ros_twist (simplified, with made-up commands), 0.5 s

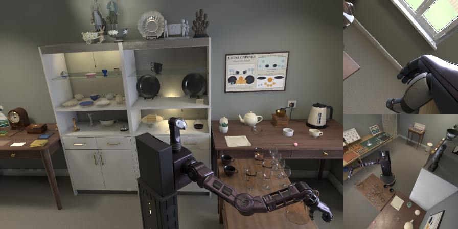R 357 -695 887, 2 -2 -100, 80 -60 3, 41, tips 13 13 105, 18 66 106, 4 66 105, -10 67 102, -23 68 92. Base. Camera -711 -1004 1790, 56 75 -35, 79 -61 -6

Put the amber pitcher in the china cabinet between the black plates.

twist: {linear: {x: 0.082, y: 0.087, z: 0.112}, angular: {x: 0.77, y: -0.65, z: -0.12}}
gripper: {position: 0.078}
thumb: {thumb_x: 0.000, thumb_y: -0.024, thumb_z: 0.001}
index: {index_x: 0.000, index_y: 0.025, index_z: 0.001}
middle: {middle_x: 0.000, middle_y: 0.025, middle_z: -0.001}
ring: {ring_x: 0.000, ring_y: 0.025, ring_z: 0.001}
little: {little_x: -0.001, little_y: 0.024, little_z: -0.008}
cmd_vel: {linear: {x: 0.000, y: 0.000}, angular: {z: 0.000}}
